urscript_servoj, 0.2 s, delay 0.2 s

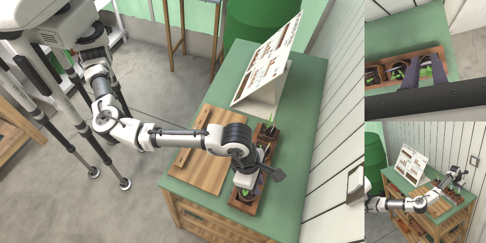R joints 57 91 -74 63 78 -80 -165, 912 -295 147, 42 -6 -91, -16 -99 -1, 22. Torso joints 650. Base. Camera 798 -558 802, -21 53 -82, 95 31 -5
servoj([0.9871, 1.5837, -1.2971, 1.0970, 1.3567, -1.3928, -2.8865])
rq_move(205)
set_torso([0.650])
set_base([0.000, 0.000, 0.0000])

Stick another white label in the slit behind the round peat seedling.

servoj([0.9895, 1.5743, -1.3003, 1.1015, 1.3506, -1.3864, -2.8854])
rq_move(212)
